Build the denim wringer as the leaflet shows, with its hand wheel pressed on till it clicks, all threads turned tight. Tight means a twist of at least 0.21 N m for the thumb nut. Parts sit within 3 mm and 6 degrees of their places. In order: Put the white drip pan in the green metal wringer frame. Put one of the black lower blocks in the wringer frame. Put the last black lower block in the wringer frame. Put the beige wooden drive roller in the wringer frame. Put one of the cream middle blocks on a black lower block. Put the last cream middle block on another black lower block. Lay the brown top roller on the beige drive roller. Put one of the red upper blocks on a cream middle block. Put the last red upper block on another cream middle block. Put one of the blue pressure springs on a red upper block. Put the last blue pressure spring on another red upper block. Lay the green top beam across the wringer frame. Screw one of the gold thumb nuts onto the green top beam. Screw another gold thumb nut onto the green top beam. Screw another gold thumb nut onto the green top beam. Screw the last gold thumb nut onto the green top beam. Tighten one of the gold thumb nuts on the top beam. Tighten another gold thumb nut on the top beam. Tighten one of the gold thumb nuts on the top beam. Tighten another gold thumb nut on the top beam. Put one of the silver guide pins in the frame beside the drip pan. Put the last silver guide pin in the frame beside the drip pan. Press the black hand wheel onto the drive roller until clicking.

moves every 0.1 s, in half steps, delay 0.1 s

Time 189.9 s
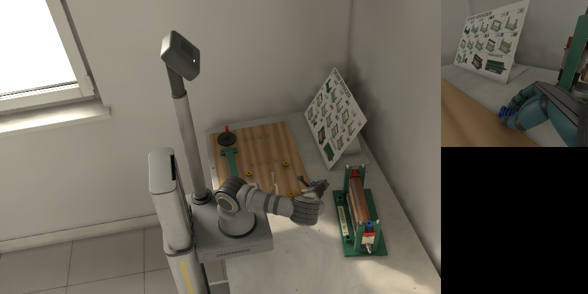C543 R554884587476571567594500534016t515522605i517551605m503552606e527802487

Rt499517495i500493497m500494498
Rt500517494i500491496
Rt499516495m500494498
hold
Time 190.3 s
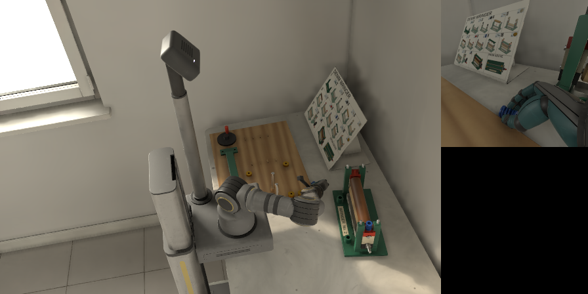C543 R554884587476571567594500534013t515525604i518550604m503552605e527802487

Ri499493498m501493497
hold
hold
R500488498
R500476498
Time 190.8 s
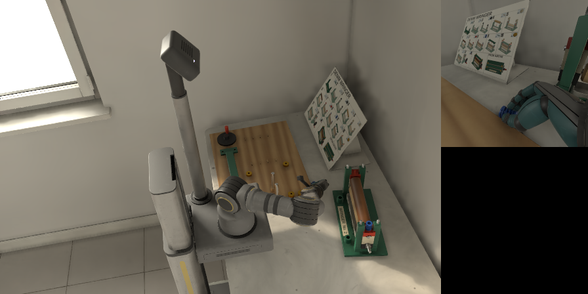C543 R554884587476571567594500534011t515526604i518549604m504552605e527802487

R502464500498498500500
R502458500496496500500t498509497i500497499m500492497
R506450500488490496500t499506498i500500501
R512438498478482491500
